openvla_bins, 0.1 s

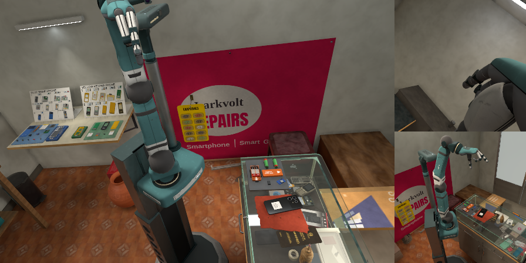R -124 -160 508, 30 94 17, 19 11 -98, 72, tips 15 -12 123, 15 105 124, 6 44 75. Base. Camera 2043, -13 -78 -61

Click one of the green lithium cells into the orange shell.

138 130 128 128 124 123 138 128 130 128 128 127 128 128 128 128 128 128 128
